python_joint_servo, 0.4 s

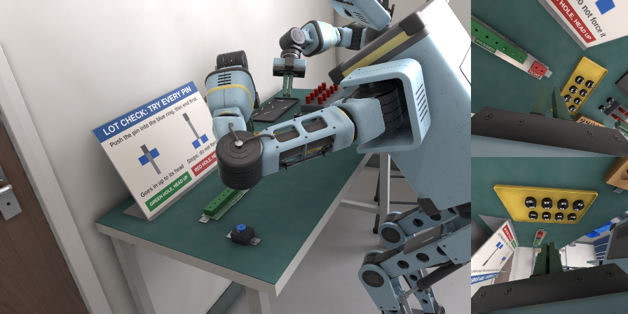R joints 126 41 -81 107 125 -64 123, 461 -39 161, -18 70 -69, -90 -41 -18, 3. L joints 112 57 -55 121 101 -100 88, 445 233 145, 7 -25 -97, 40 -88 25, 12. Torso joints 303. Base. Camera -161 1093 575, 56 -71 -44, -82 -55 -16
right.servo_j([2.192, 0.721, -1.409, 1.867, 2.177, -1.110, 2.141])
right.gripper.move(0.003)
left.servo_j([1.955, 1.003, -0.958, 2.111, 1.762, -1.748, 1.543])
left.gripper.move(0.012)
torso.move(0.303)
base.move(0.000, 0.000, 0.000)

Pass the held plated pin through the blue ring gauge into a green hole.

right.servo_j([2.182, 0.677, -1.460, 1.916, 2.158, -0.980, 2.408])
right.gripper.move(0.000)
left.servo_j([1.970, 0.824, -0.897, 2.161, 1.752, -1.559, 1.667])
